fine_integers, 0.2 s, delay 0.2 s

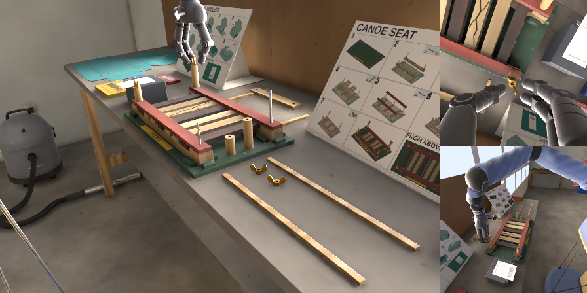R 793 178 971, -1 0 -100, -36 93 1, 29, tips 0 -26 176, 15 26 178, -15 25 178. Base. Camera 256 -957 1244, 42 80 -43, 86 -50 -8
79253,17805,97057,5746,-30820,-63,2885,0,-2597,17633,1517,2570,17770,-1517,2505,17777,0,0,0

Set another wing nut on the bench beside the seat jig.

79692,18260,97228,1683,-31361,-16,1698,0,-1952,17631,1517,1943,17770,-1517,1879,17777,2,1,0
